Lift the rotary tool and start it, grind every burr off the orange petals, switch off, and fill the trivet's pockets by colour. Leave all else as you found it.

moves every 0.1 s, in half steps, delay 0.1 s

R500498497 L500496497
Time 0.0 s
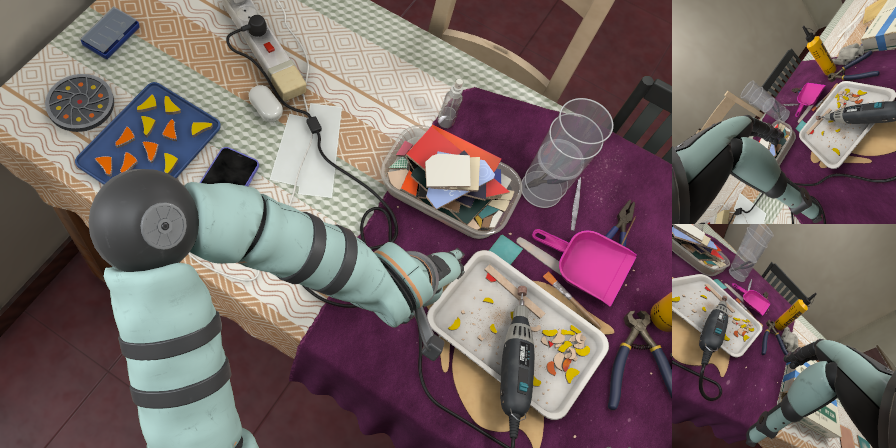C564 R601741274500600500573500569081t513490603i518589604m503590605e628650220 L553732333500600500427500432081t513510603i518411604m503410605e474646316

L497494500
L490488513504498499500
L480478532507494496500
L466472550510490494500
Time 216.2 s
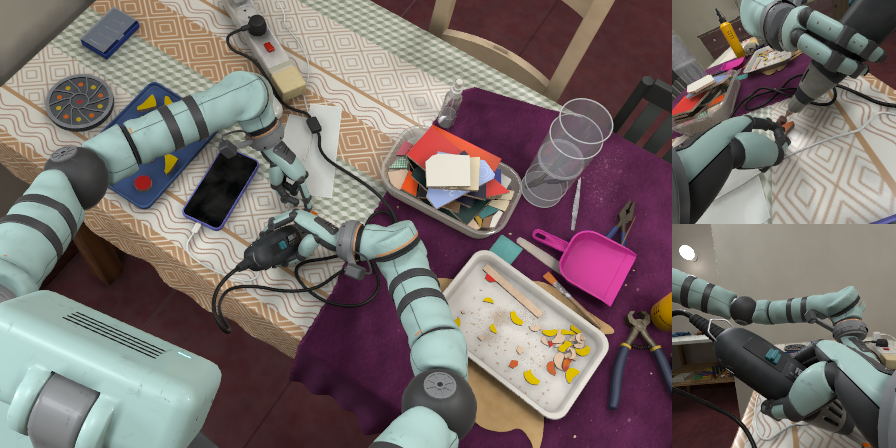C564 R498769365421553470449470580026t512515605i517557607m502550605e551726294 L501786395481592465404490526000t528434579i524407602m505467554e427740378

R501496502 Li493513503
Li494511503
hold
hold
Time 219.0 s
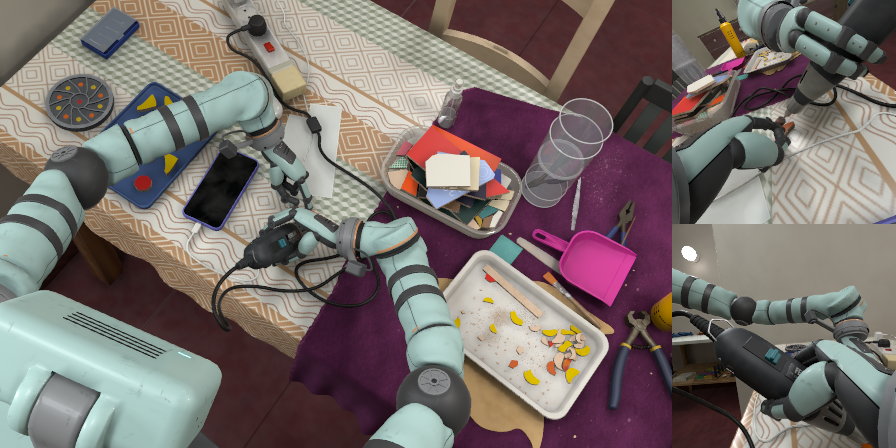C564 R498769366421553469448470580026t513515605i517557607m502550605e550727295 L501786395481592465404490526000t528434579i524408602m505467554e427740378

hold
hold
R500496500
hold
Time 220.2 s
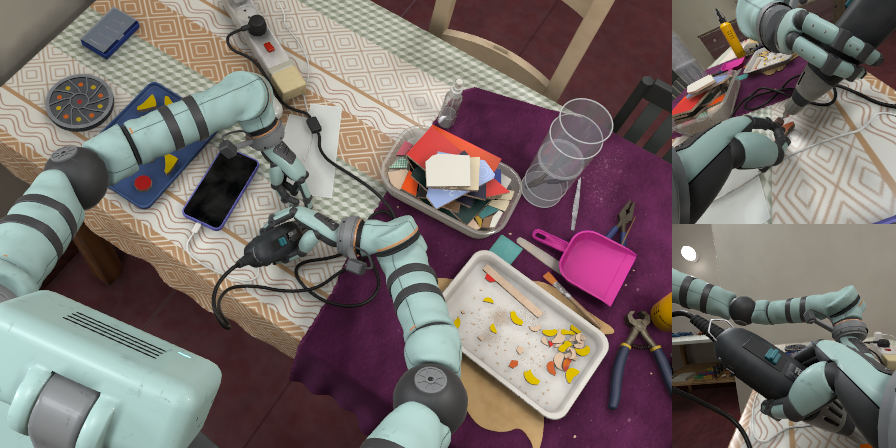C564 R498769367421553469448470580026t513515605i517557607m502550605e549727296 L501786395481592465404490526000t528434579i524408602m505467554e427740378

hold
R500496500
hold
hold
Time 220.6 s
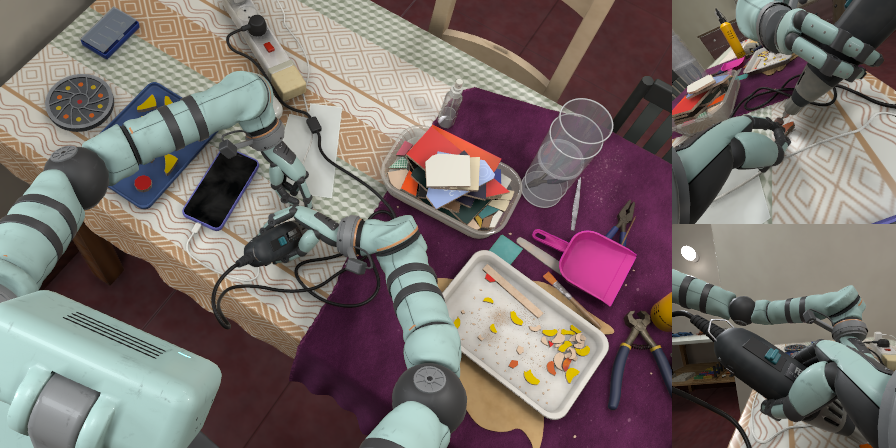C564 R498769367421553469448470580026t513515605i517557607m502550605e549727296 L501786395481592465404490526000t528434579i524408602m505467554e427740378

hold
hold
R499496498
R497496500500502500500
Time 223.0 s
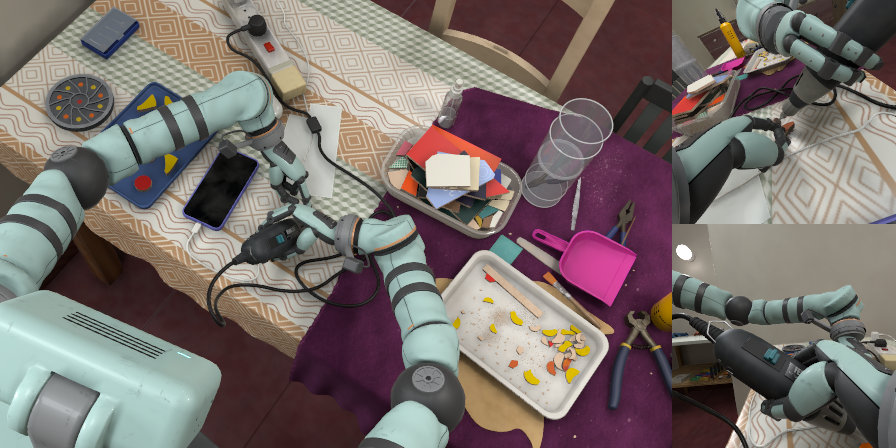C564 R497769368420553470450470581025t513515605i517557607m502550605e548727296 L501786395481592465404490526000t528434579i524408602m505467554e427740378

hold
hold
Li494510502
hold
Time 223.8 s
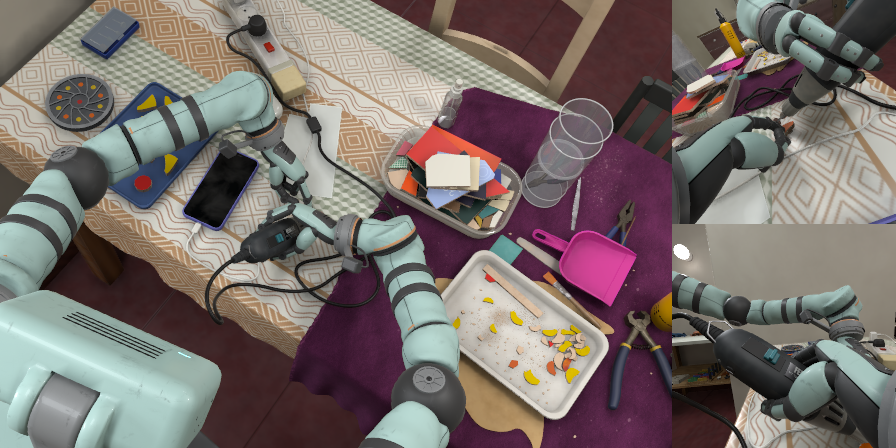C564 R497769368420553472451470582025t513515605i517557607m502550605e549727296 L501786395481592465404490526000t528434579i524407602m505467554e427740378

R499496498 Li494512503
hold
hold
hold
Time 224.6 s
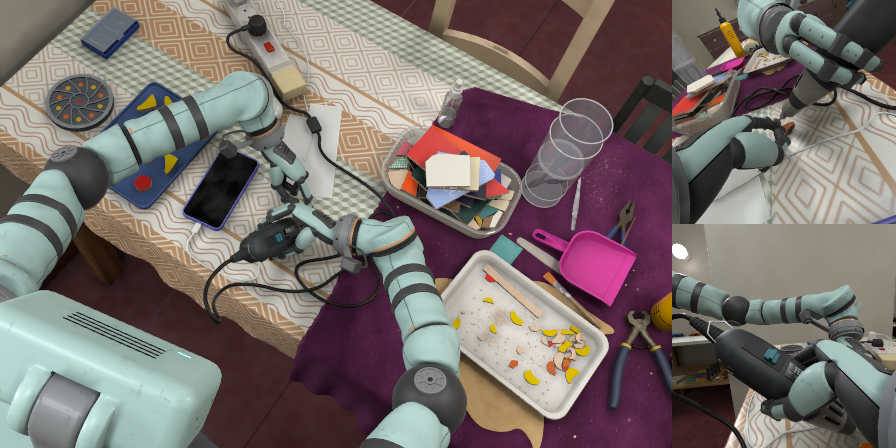C564 R497769368420553472452470582025t512515605i517557607m502550605e549727296 L501786395481592465404490526000t528434579i524408602m505467554e427740378

hold
Li494512503
R500496500
hold
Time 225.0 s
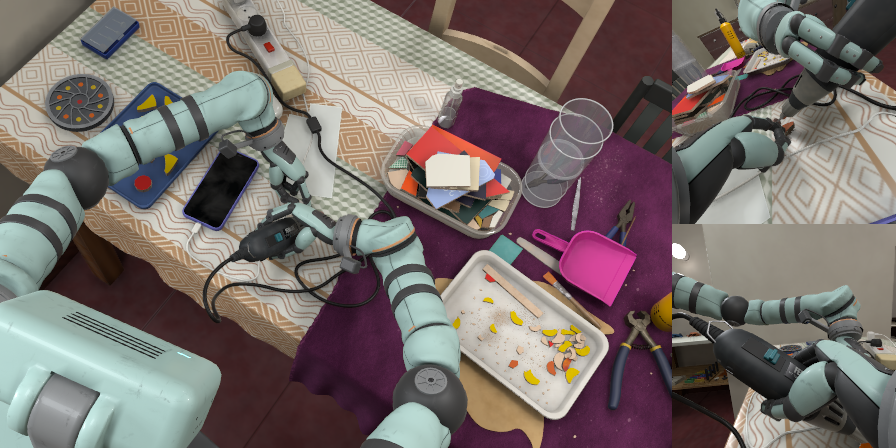C564 R497769369419553473452470583025t512515605i517557607m502550605e549727296 L501786395481592465404490526000t528434579i524408602m505467554e427740378

R499496498
R499496498500502500500
R500496500
hold
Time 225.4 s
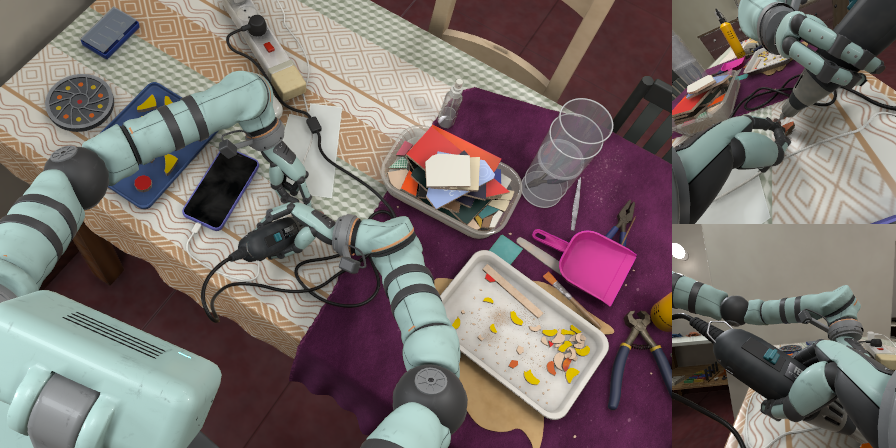C564 R496769369419553473453470583025t512515605i517557607m502550605e549727296 L501786395481592465404490526000t528434579i524408602m505467554e427740378

hold
R500496500
hold
hold
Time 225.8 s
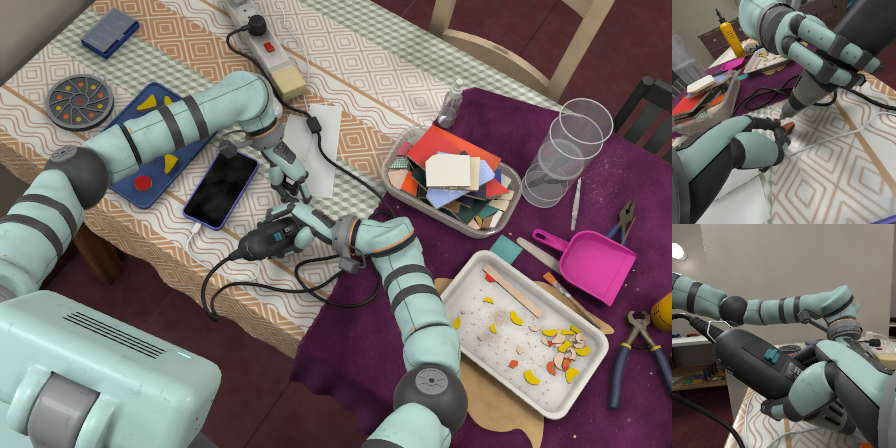C564 R496769369419552474453470583025t512515605i517557607m502550605e549727296 L501786395481592465404490526000t528434579i524408602m505467554e427740378

hold
R500496500
hold
hold
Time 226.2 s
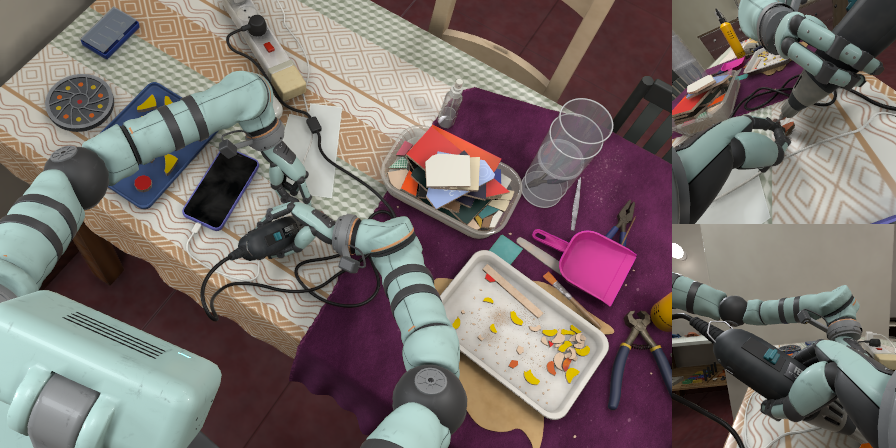C564 R496769369419552473453470583025t513515605i517557607m502550605e549727296 L501786395481592465404490526000t528434579i524408602m505467554e427740378

hold
Li494511502
R500498500
hold
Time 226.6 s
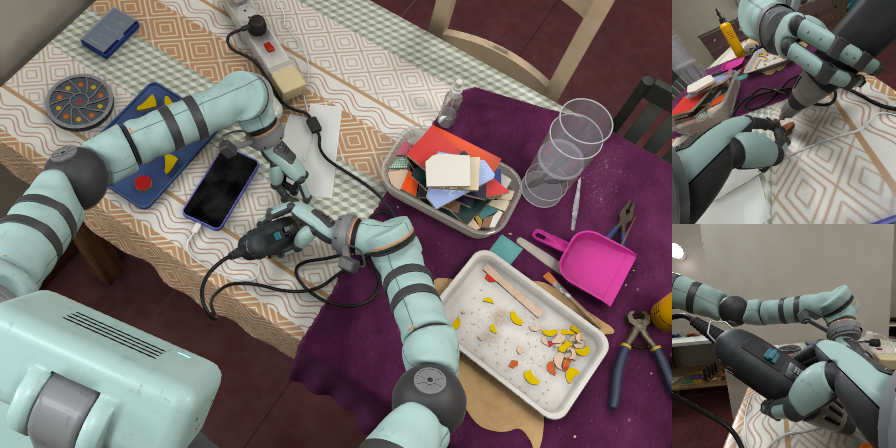C564 R496769369419552473453470583025t513515605i517557607m502550605e549727296 L501786395481592465404490526000t528434579i524408602m505467554e427740378

Li494512503
hold
hold
Li494513503
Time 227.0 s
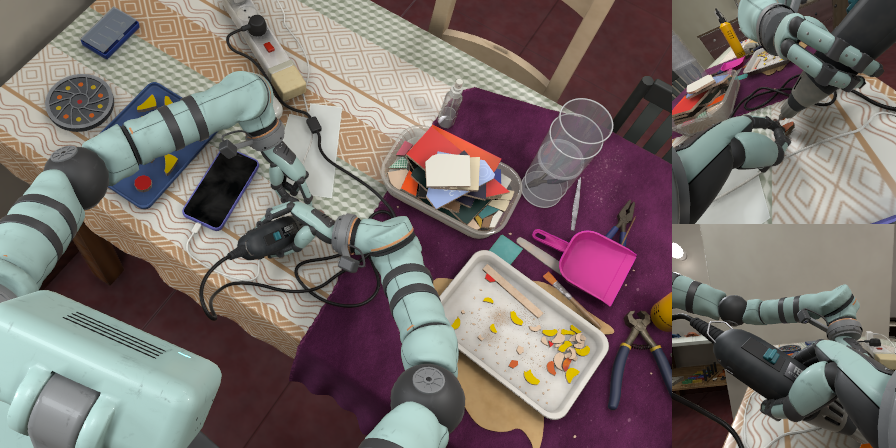C564 R496769369419552473453470583025t513515605i517557607m502550605e548728296 L501786395481592466404490526000t528434579i524408601m505467554e427740378

R500496500 Li494513504
hold
hold
Li494512504
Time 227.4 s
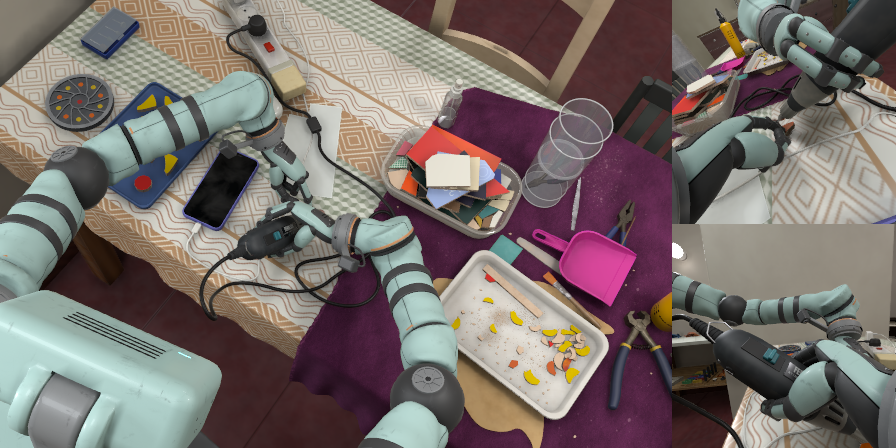C564 R496769370419552473453470583025t513515605i517557607m502550605e548728296 L501786395481592465404490526000t528434579i524408602m505467554e427740378

hold
hold
R500496500
Li494511503
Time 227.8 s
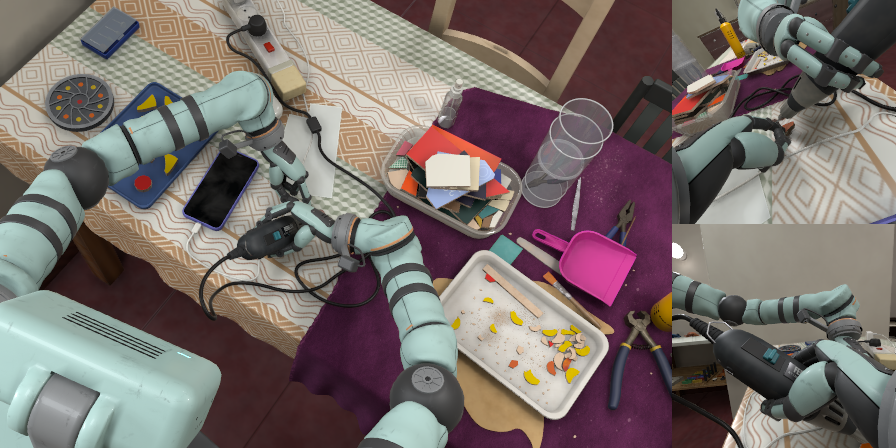C564 R496769370419553473453470583025t513515605i517557607m502550605e548728296 L501786395481592465404490526000t528434579i524408602m505467554e427740378

Rt501513498
Rt500514498
R500496500t499514498
hold
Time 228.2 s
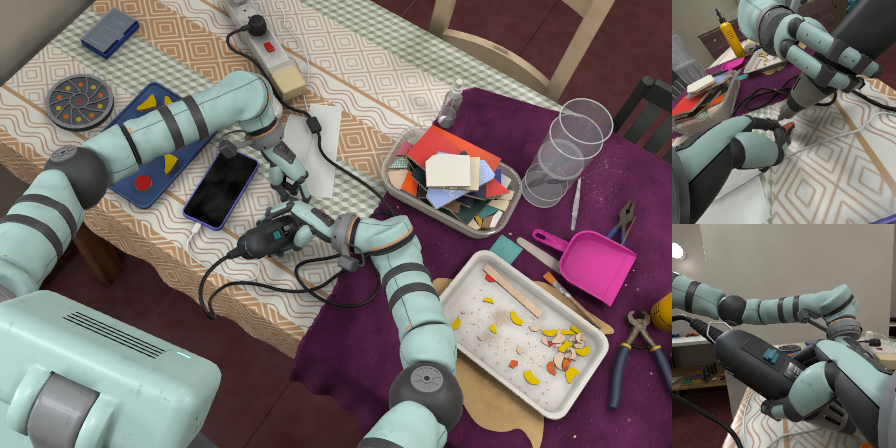C564 R496769370419553474453470583025t512515605i517557607m502550605e548728296 L501786395481592465404490526000t528434579i524408602m505467554e427740378

Rt502513498
R502496499t505513498
hold
hold
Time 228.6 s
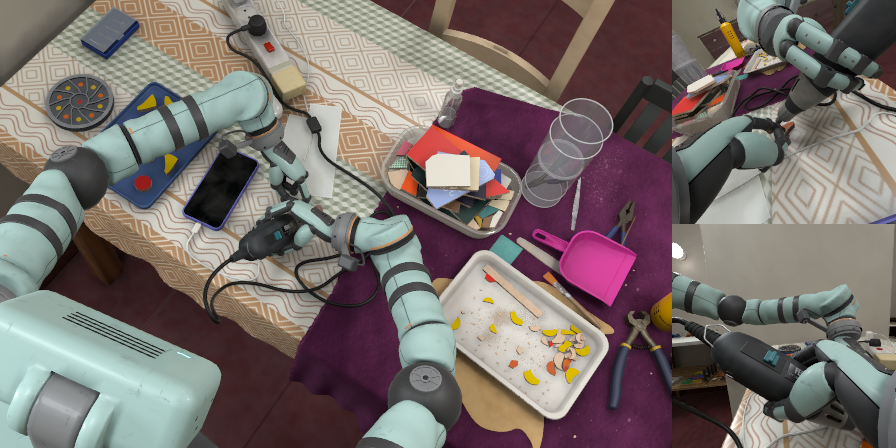C564 R496769370419552473453470583025t510516604i517557607m502550605e548728297 L501786395481592465404490526000t528434579i524408602m505467554e427740378

R500496500 Li494510502
R500496500499502498500
R503494497
R508490494
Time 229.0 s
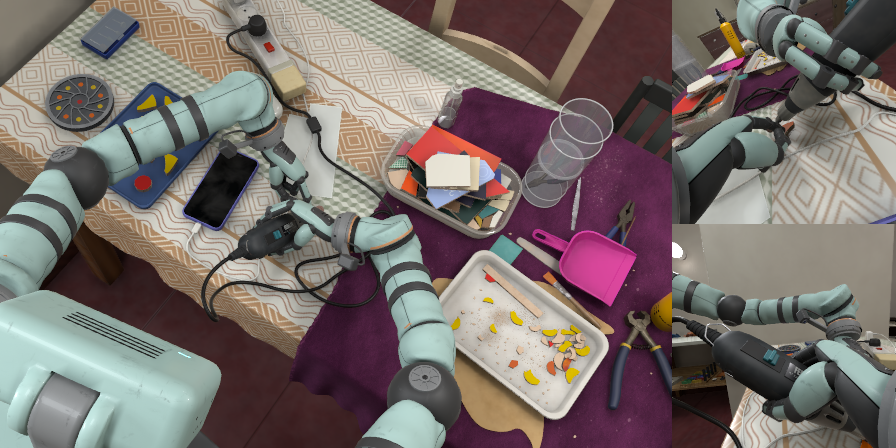C564 R496769370419553474453470583025t511516604i517557607m502550605e548728297 L501786395481592465404490526000t528434579i524408602m505467554e427740378

R520482483t503513498 Li493512503
R529476470499502498500
R541468452496506495500
R549462440496508495500 L495514497
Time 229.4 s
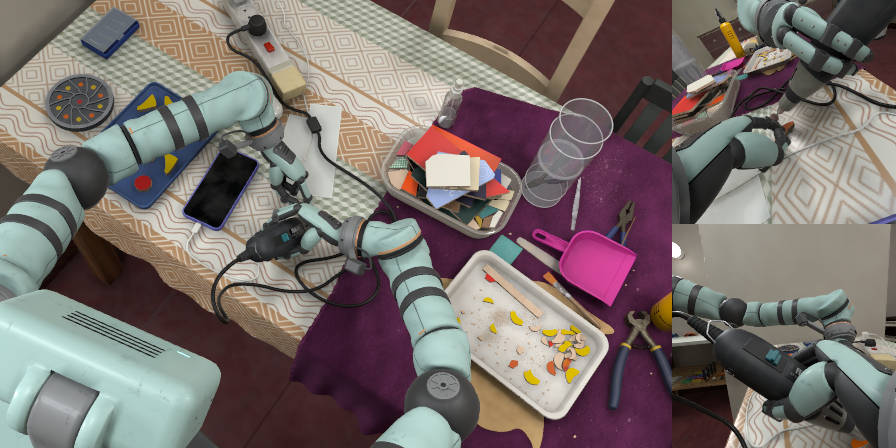C564 R500767367419553474454471584025t511516604i517557607m502550605e554725293 L501786395481592465404490526000t528434579i524408601m505467554e427740378

R552460435496506495500 L495506497i493513504
R554460433495506494500 L495494497
R552460432495506494500 L495482497505494509500
R550458432495506494500 L499474496508484506500i496508502
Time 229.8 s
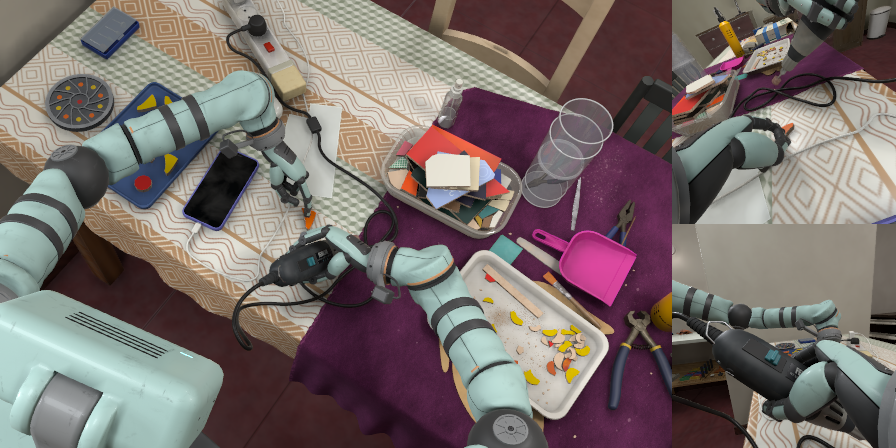C564 R511759353420556478459475588025t511516604i517557607m502550605e570715278 L501785395480592466404489526000t528434579i521412603m505467554e427740378

R548460433493506495500 L506476492511470504500i501500500
R545462438495506497500 L509484489514456504500i505493499
R534472453497504497500 L511492488515448506500i506492498
R521482472497502497500 L512494490514446504500i504493498
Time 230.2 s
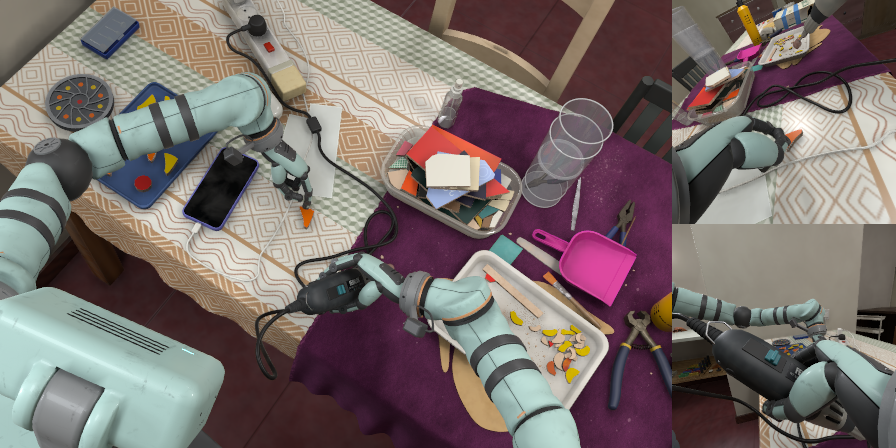C564 R522751338421558481463480591025t511516604i517557607m502550605e579704259 L502781394485594469401483498000t528434579i521415605m505467554e418738380

R511490488 L513496491515446503500i502494498
L513494491515448503500
L512494490515448503500
L514494488515446503500
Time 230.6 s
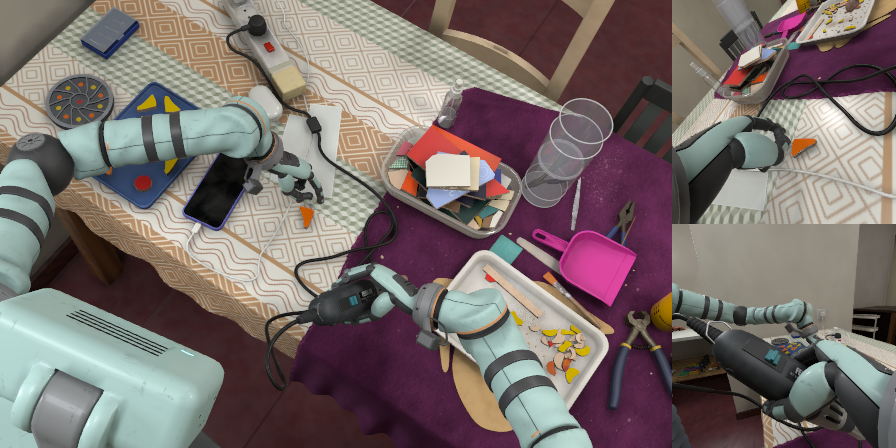C564 R524750336421558480464482591025t511516604i517557607m502550605e580703258 L506781393492596475409483462000t528434579i524408603m505467554e415736381

L515492487515446503500
L515494487515446503500
L515494490515446503500
L515494490515446503500
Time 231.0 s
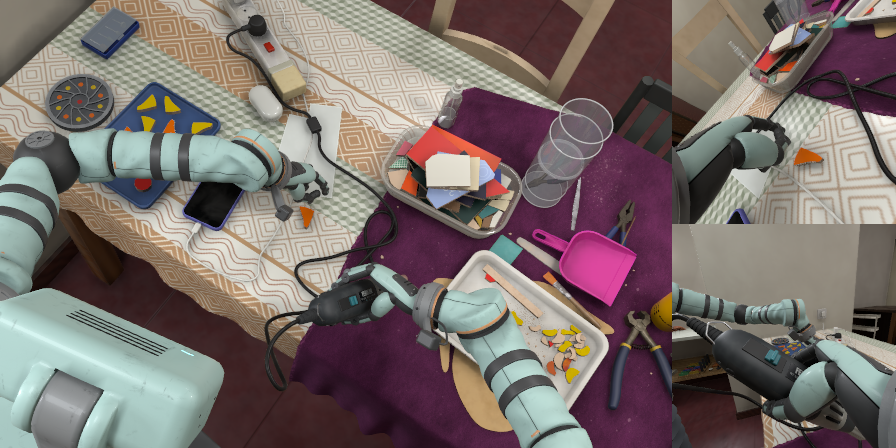C564 R524750336421558480463482591025t511516604i517557607m502550605e580703258 L509780391498599485432488428000t528434579i524408602m505467554e418736381

L515494490515446503500
L514494488515448503500
L512494490513458502500
L508496491508470501500
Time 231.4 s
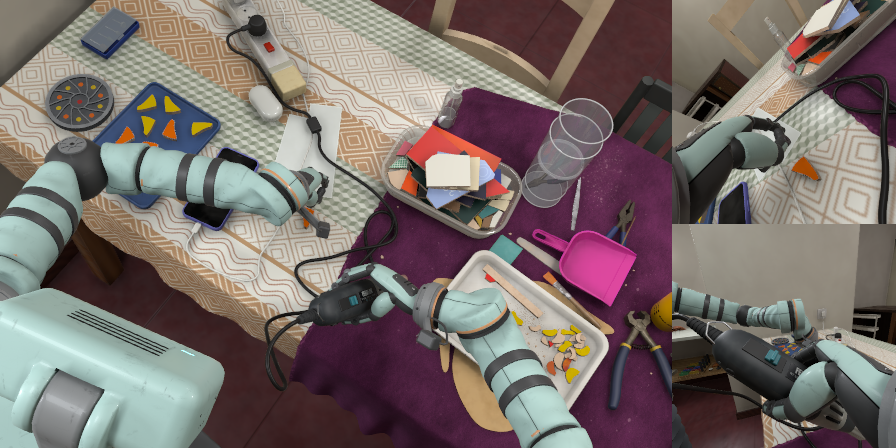C564 R524750336421558480463482591025t511516604i517557607m502550605e580703258 L513780390500600496466496406000t528434579i524408602m505467554e429737379

L502496496506484500500
hold
hold
hold
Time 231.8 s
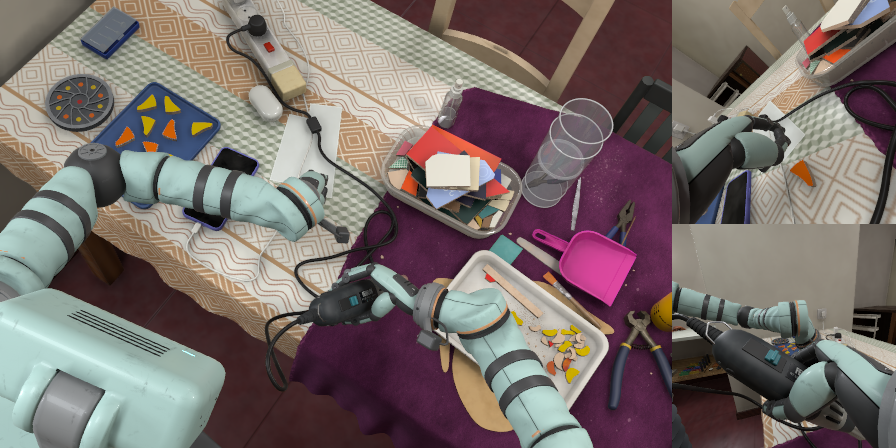C564 R524750336421558480463482591025t511516604i517557607m502550605e580703258 L514779389500600501480501402000t528434579i524408602m505467554e434738378

hold
R497496497
hold
hold
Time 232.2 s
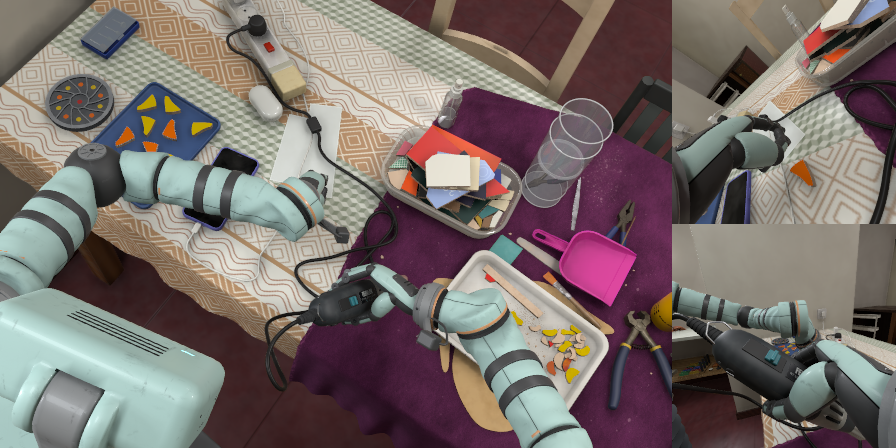C564 R524750336421558480463482591025t511516604i517557607m502550605e580703258 L514779389500600500480500402000t528434579i524408602m505467554e434738378

hold
hold
L506498508500496500500
L516498518500494500500
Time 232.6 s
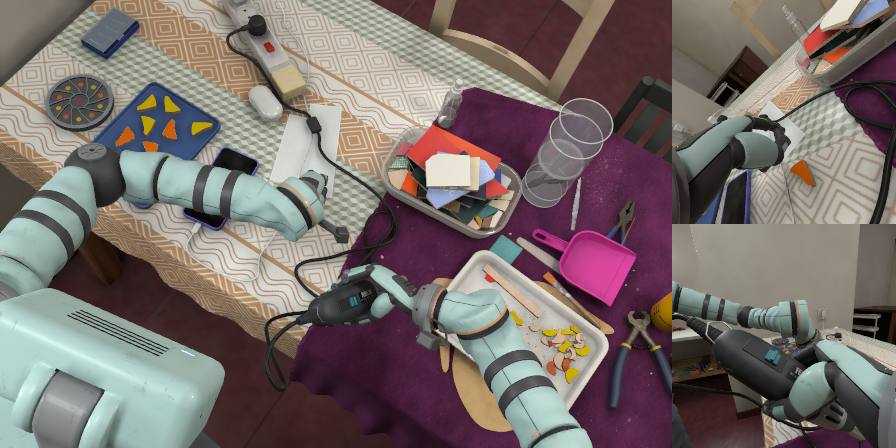C564 R524750336421558480463482591025t511516604i517557607m502550605e580703258 L514779389500600500480500402000t528434579i524408602m505467554e435738377

L526496531500492500500
L532496538500490500500
L527496535500490500500
L518496524
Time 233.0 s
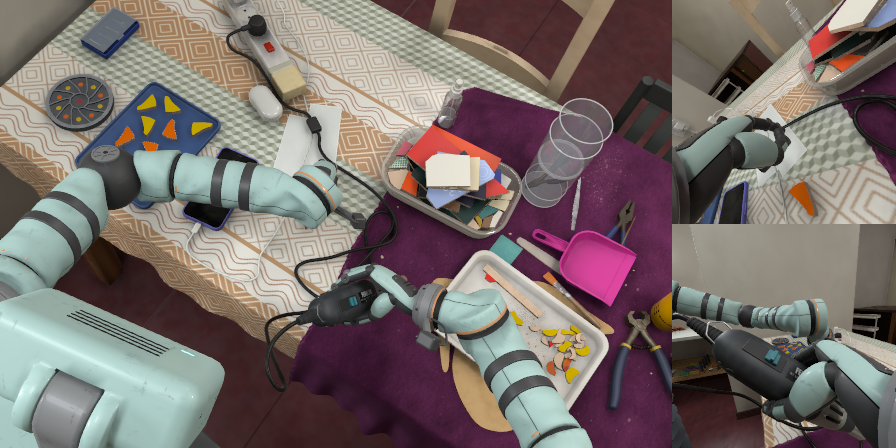C564 R524750336421558480463482591025t511516604i517557607m502550605e580703258 L520780396499600500487500401000t528434579i524408602m505467554e443736376

L509494511502496499500
L501494502
hold
hold
